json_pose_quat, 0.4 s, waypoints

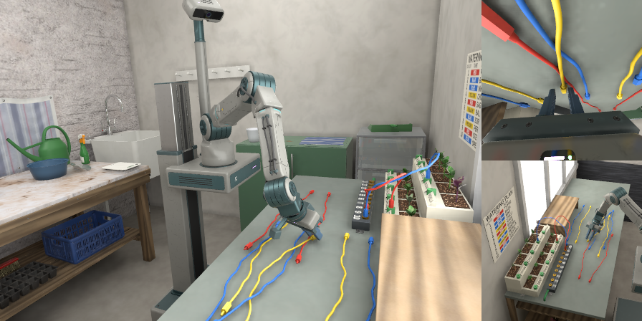R 531 -276 23, 27 58 -76, -90 43 1, 24. Base. Camera 718 -1151 472, -42 88 -23, 91 42 -6
{"arm": {"position": [0.531, -0.276, 0.023], "rotation": [0.289, -0.498, 0.796, 0.186], "gripper": 0.024}, "base": [0.000, 0.000, 0.000]}

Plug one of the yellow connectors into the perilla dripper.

{"arm": {"position": [0.540, -0.280, 0.018]}}
